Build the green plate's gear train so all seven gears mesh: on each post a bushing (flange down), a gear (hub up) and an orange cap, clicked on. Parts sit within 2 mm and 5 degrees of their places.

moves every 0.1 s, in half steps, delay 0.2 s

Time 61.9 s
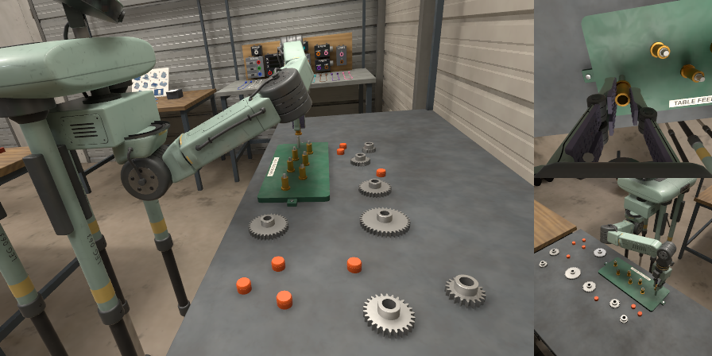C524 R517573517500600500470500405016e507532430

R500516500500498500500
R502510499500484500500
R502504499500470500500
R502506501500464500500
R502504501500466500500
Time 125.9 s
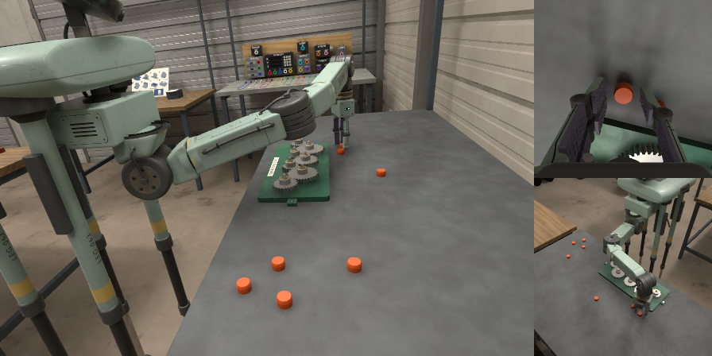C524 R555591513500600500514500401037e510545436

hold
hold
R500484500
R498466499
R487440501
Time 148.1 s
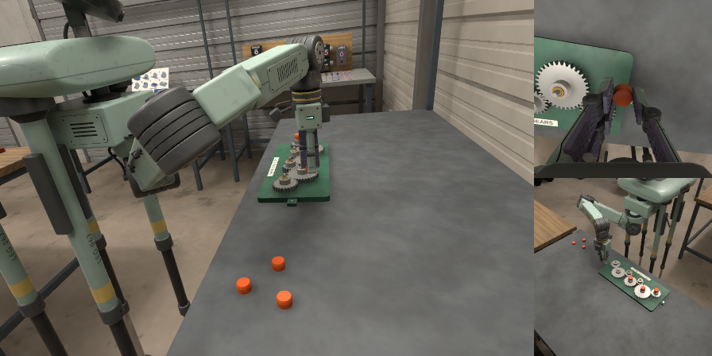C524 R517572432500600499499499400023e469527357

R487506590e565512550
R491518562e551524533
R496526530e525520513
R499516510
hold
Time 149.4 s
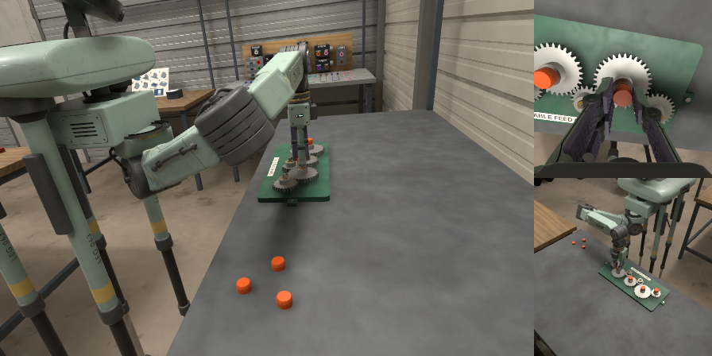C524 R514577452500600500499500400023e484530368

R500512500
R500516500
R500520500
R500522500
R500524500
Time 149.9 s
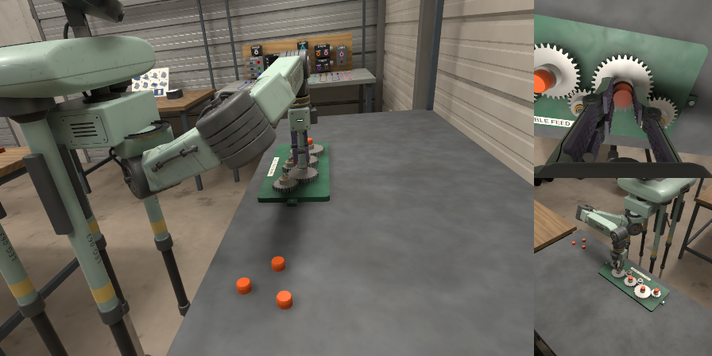C524 R514580452500600500499500400023e484532367

hold
R500508500
R500496500
R500494500
hold
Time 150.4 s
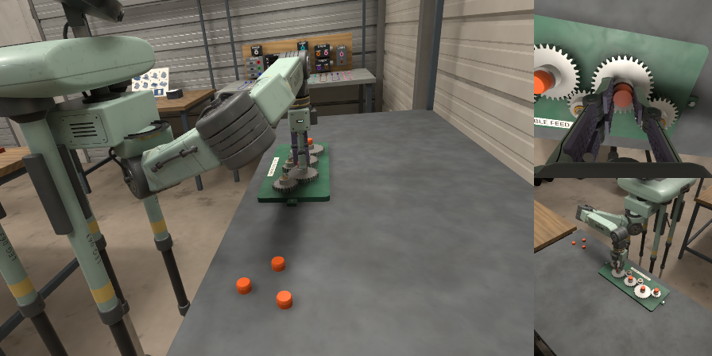C524 R514580452500600500499500400023e484532367

hold
R500494500500500500510
hold
hold
hold
hold
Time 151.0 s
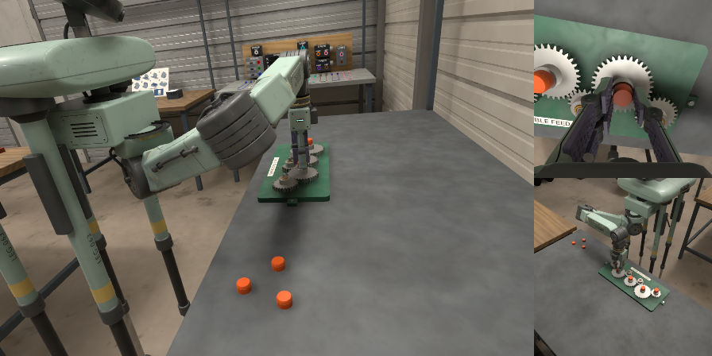C524 R514579452500600500499500400032e484532367

hold
R499492498500500500509
R498478493
R495470474
R488472440
R480482415
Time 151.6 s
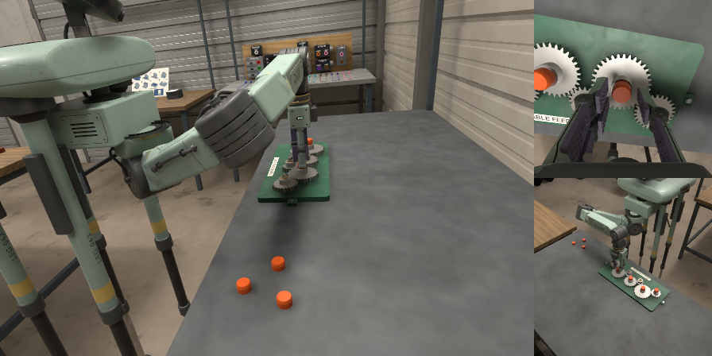C524 R514576450500600500499500400042e482531366

R477492400e428522432
R477500400e423526434
R476500395e407512438
R475500397e401502447
R475500397e402506456
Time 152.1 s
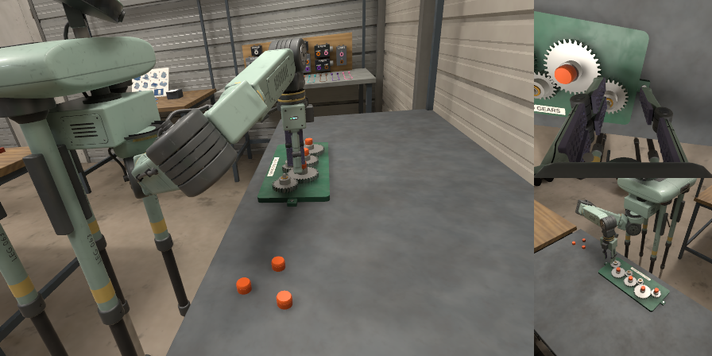C524 R508573426500600501499501400042e462536349

R477502398e398500465
R477500398e399500473
R475500397e395492482
R477500400e410504487
R477502398e418514489
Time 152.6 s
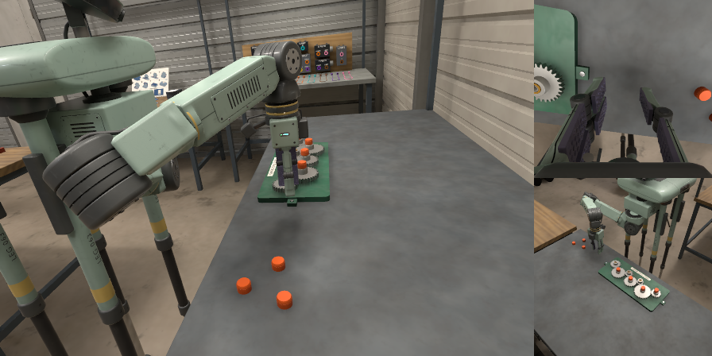C524 R502573398500600501499501400042e434536340

R479508400e420502498
R479522405e427506500
R480538415e443528494
R487548438e462536493
R493544467e479530494
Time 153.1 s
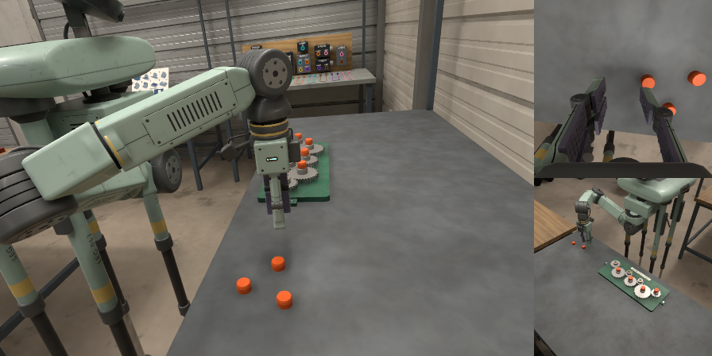C524 R495576372500600501499501400042e414541338

R499530489
hold
hold
hold
hold
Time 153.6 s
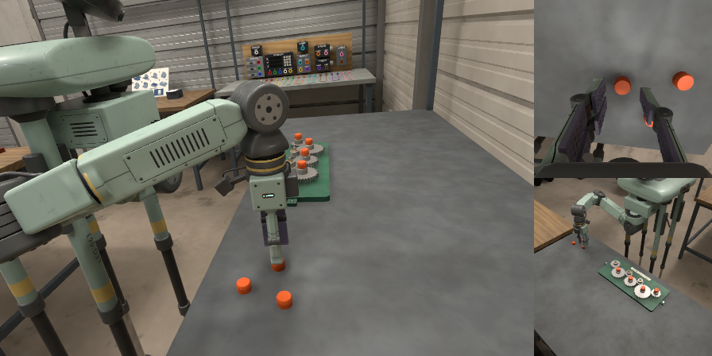C524 R494584365500600500499500400042e411545337

R500512500
R500526500
R499532502
R500532500500500500472
R500522500
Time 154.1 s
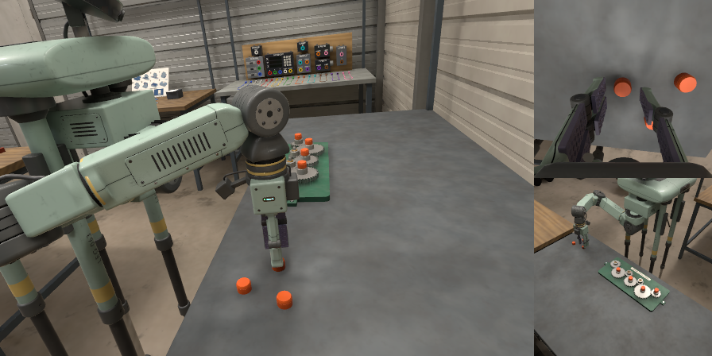C524 R494588365500600500499500400042e411547337

R500510500
R498504499
hold
R500500500
hold
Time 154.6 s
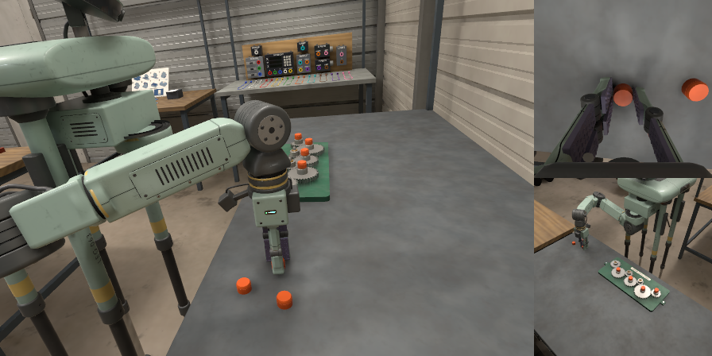C524 R494592365500600500499500400024e410549336

hold
hold
R500484500
R499464502
R501438513
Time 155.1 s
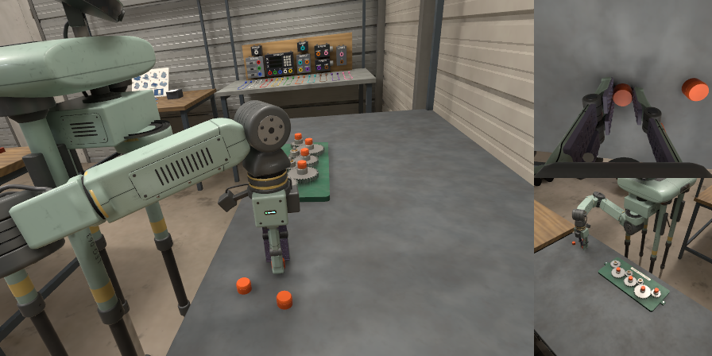C524 R494591365500600500499500400023e410549336

R504420528
R507426556e530444513
R508448581e537444515
R510474596e546456513
R510492603e552462513
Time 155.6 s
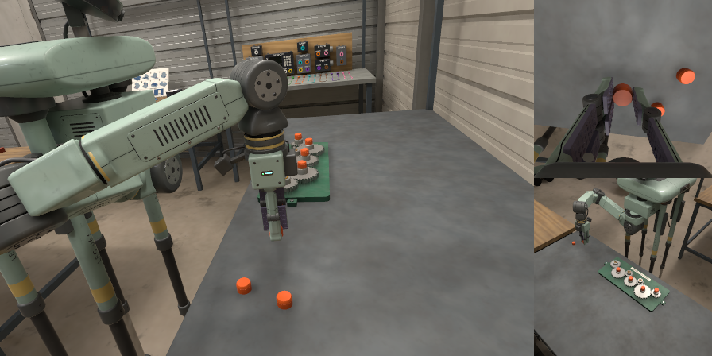C524 R495574374500600500499500400023e417536339

R511500609e560464515
R511502609e563462520
R511502607e578478518
R511500607e596498515
R511500609e611512519
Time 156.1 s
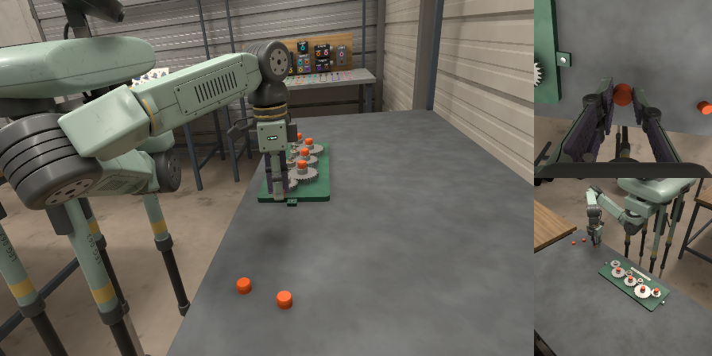C524 R498572402500600499499499400023e434526344

R511502607e607502533
R511504601e603504540
R509508592e592502543
R506518566e572516531
R503524534e547532511
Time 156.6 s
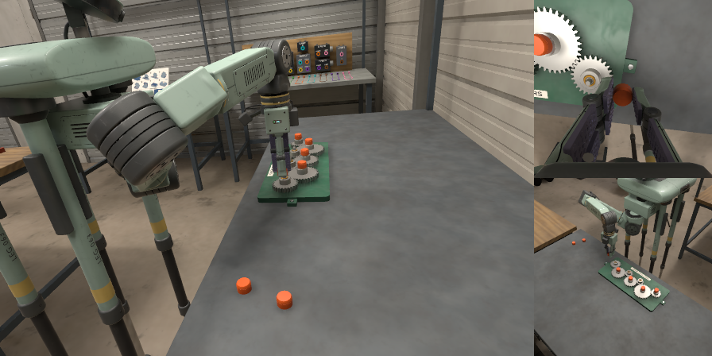C524 R501573431500600499499499400023e463527353

R502518513e525528501
Re510512501
hold
hold
R500502500
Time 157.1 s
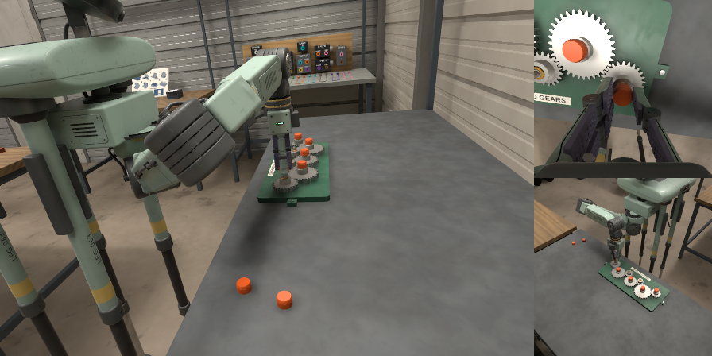C524 R501576438500600500499500400023e470531355

R500504500
R500508500
R500510500
R498514499
R500516500
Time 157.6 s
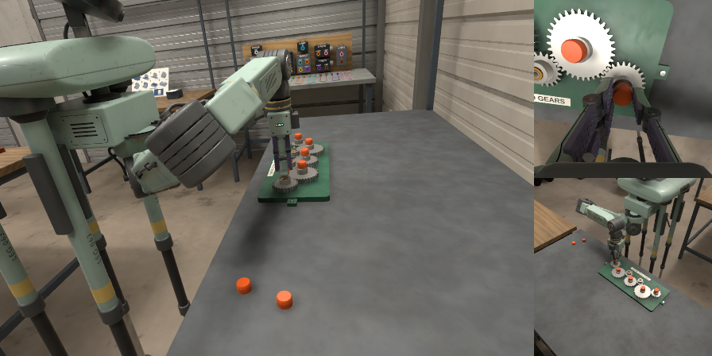C524 R501578438500600500499500400023e470532355

R500518500
R500522500
R500524500
R500520500
R500508500
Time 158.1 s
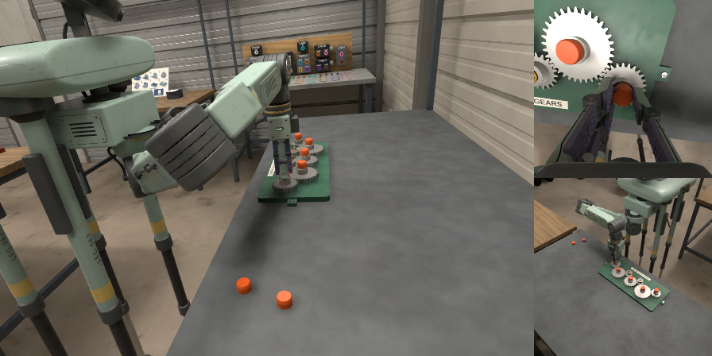C524 R501580438501600500499500400023e470533354

R500496500
R500492500
hold
hold
R500492500500500500510
hold
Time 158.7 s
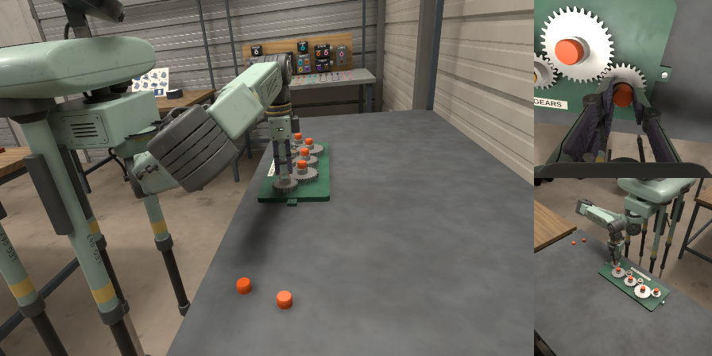C524 R501580438500600500499500400023e470533355

hold
hold
R500502500
hold
R499494498500500500509
R498480493
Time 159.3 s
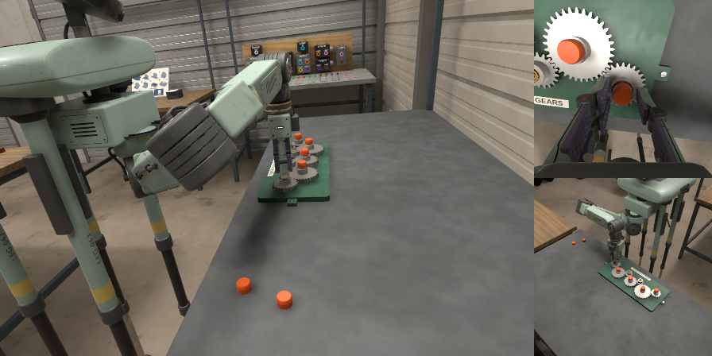C524 R501579438500600500499500400033e470533355

R493472473
R485472442
R478482417e429524451
R475492404e403516447
R474498401e390510454
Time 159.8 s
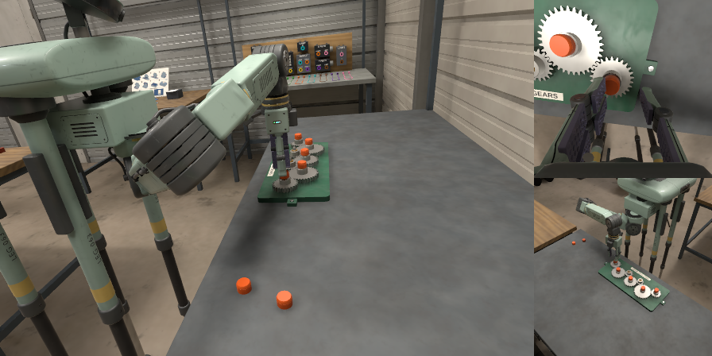C524 R499573429500600500499500400042e460535348

R474500401e385502465
R473502399e380500474
R473500399e380496484
R475500399e390504492
R475500399e396500501
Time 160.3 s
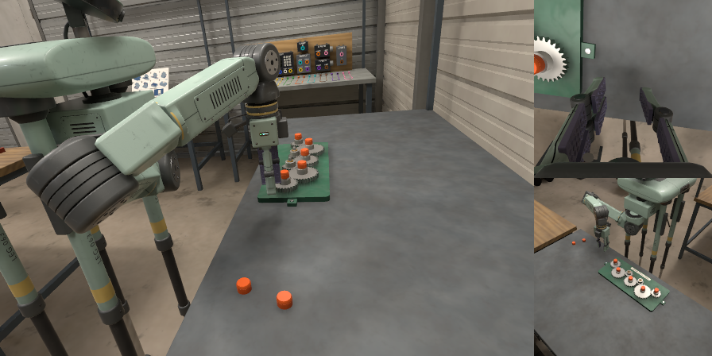C524 R492573402500600501499501400042e428537339

R475500399e408508503
R475500399e417506507
R476504402e424504512
R474508401e433514510
R477520406e451534503
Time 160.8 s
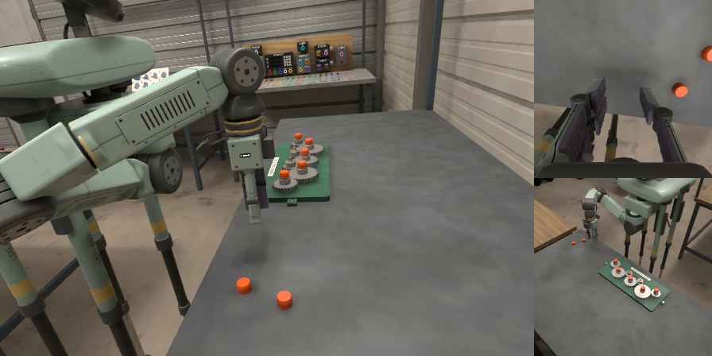C524 R485573375500600501499501400042e403539340

R480540417e454522508
R485548442e459506511
R492542469e475504507
R499528489e489508501
R501514498
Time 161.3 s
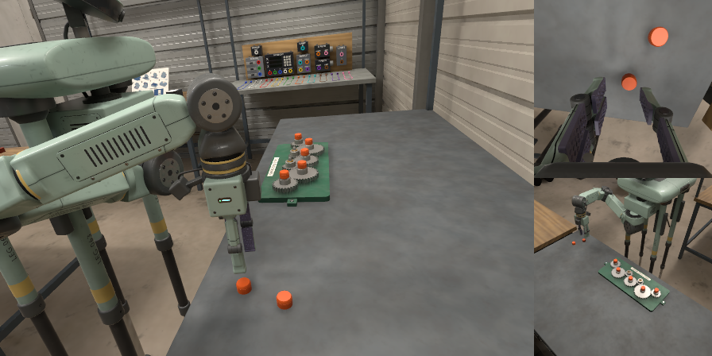C524 R479582354500600501499501400042e392544342

hold
hold
hold
R502510501
R502524501
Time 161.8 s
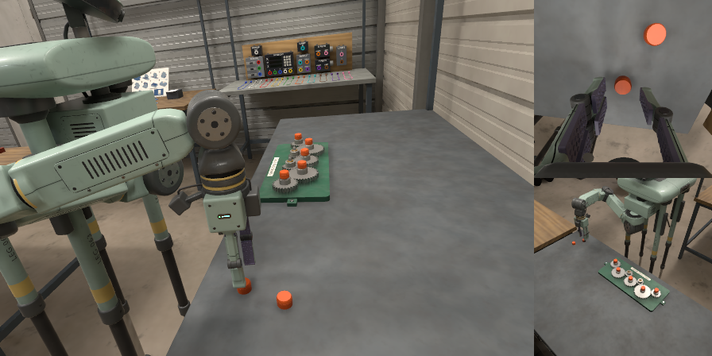C524 R479584353500600500499500400042e392544342

R501532498
R500530500500500500472
R500520500
R500510500
R500504500
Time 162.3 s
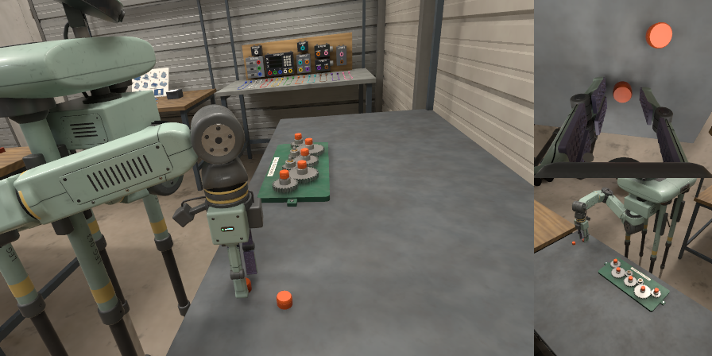C524 R479591353500600500499500400038e391548342

R500502500
hold
hold
R500482500
R501460502
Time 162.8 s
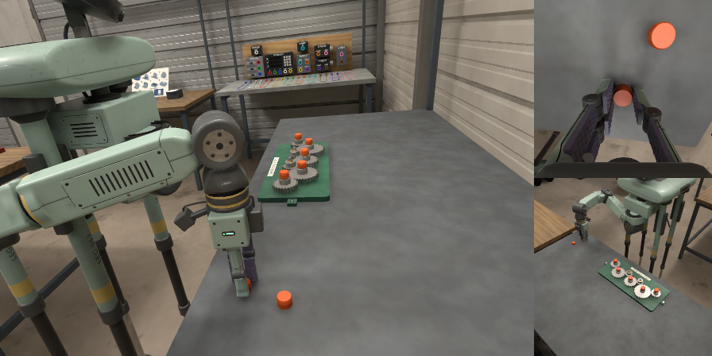C524 R479591353500600500499500400023e391548342

R504434516
R507416533e519448507
R515428563e529440508
R522454590
R526478605
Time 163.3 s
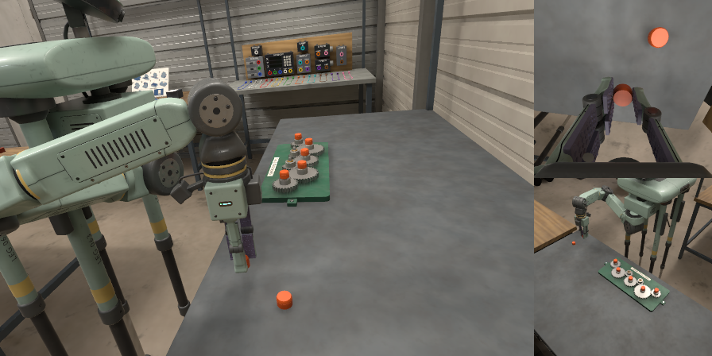C524 R480576358500600500499500400023e395537343

R525494609e553460503
R526500612e570474497
R526502612e588492490
R528502612e606506486
R527502610e605488503
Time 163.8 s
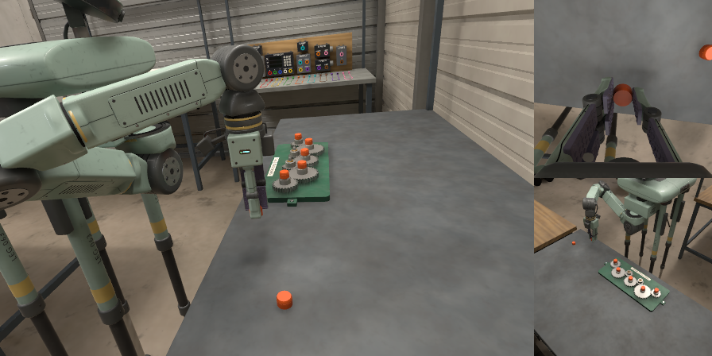C524 R487572387500600499499499400023e414528343

R527502610e608482514
R526500612e617488521
R528500614e629498528
R528500612e633506538
R528502612e631508550
